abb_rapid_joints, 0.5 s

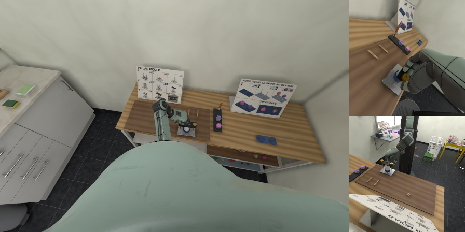R joints 1 11 91 -41 -105 88, 532 -143 149, -1 -5 -100, -17 -98 5, 34, tips 19 30 149, 30 83 150, 8 82 150, -13 48 79. Torso joints 834. Camera 97 -13 979, 51 -10 -86, -19 -98 0
MoveAbsJ [1.1,11.1,91.2,-40.8,-105.1,88.4], vmax, fine, tool0;
g_MoveTo 33.7;
Set_thumb [19.2,29.7,149.0];
Set_index [30.4,82.7,149.8];
Set_middle [7.8,82.3,149.8];
Set_ring [-13.2,48.3,79.4];
Set_torso [833.8];

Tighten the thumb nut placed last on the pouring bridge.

MoveAbsJ [2.4,3.5,101.0,-38.2,-91.7,69.3], vmax, fine, tool0;
Set_index [30.4,82.6,149.8];
Set_middle [7.8,82.4,149.8];
Set_ring [-13.3,48.5,78.7];
